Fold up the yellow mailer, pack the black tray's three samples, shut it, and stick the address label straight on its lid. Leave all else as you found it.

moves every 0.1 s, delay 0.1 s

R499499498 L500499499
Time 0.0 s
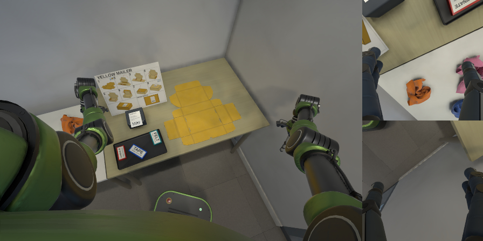C561 R637709346500600500524500597126t500425646i512574647m488574647e596618298 L378709374500600500476500403126t500575645i512426647m488426647e421634315

R493497509504493502500 L511497510502507498500
R484494526510482505500 L528495527505519494500
R474491541514471508500 L546491543507530491500
R467489549516464509500 L557489550508537489500
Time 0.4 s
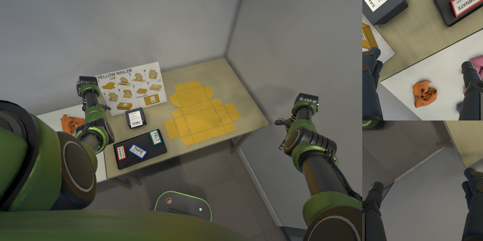C561 R634708353496600507510494599126t500425646i512574647m488574647e594619299 L385708380505600503462505408126t500575645i512426647m488426647e423634317

R463488549516460509500 L563487551508540489500
R461486547516459508500 L567486549507542489500
R460484543515459508500 L569485545507543490500
R459483539514458507500 L570484540506543491500
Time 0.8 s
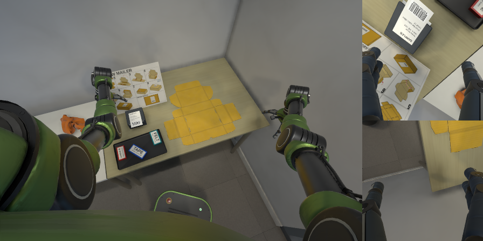C561 R622704368481596518469476592126t500425646i512574647m488574647e588620301 L405704396519598505428517433126t500575645i512426647m488426647e430631322

R459482536513458505500 L571484536506543492500
R459482533512457504500 L572483533506543493500
R459482530511457503500 L573483529505543494500
R460482527510457502500 L573483526505544495500
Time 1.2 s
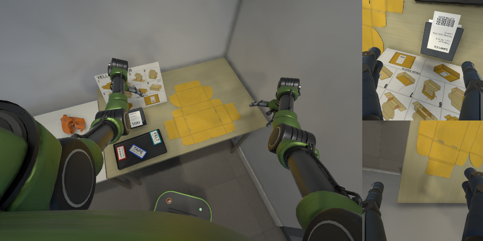C561 R608699380467593518434463566126t500425646i512574647m488574647e582621303 L427699407528596500407527474126t500575645i512426647m488426647e439630326

R461482524509457500500 L573482522505544496500
R462482522509457499500 L573482520505544496500
R463482520508456497500 L573481517505543498500
R465482518508456496500 L573482514505543499500
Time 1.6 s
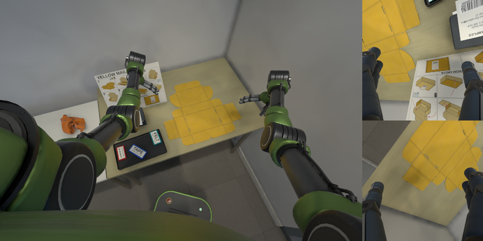C561 R598694387461591511414459531126t500425646i512574647m488574647e578621304 L447695413529595491406530515126t500575645i512426647m488426647e446628328

R467481517507456495500 L573482512505543500500
R468482516507457494500 L573481510506544501500
R469481516506457492500 L573480508506544502500
R471481516506458490500 L573480506507544502500
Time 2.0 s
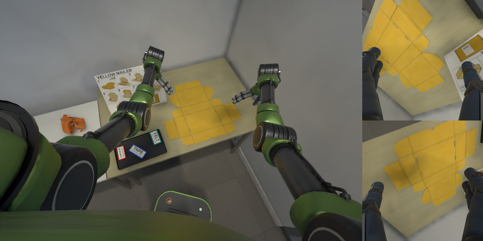C561 R588689392463593499408464485126t500425646i512574647m488574647e572622306 L470689417523596484423528557126t500575645i512426647m488426647e456626330

R473481516506458489500 L573479505508543503500
R474480517506458487500 L573479504509543504500
R476479518506458486500 L574479502509542505500
R477478519506459484500 L575478500510542506500
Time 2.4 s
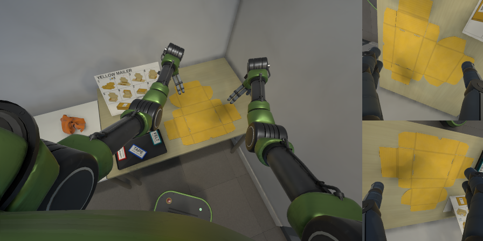C561 R578682398480597490424478439126t500425646i512574647m488574647e564622306 L495682419509598484462519591126t500575645i512426647m488426647e469623330

R481481516506467487500 L561481499509534505500
R488487510504479491500 L539487499506522503500
hold
hold
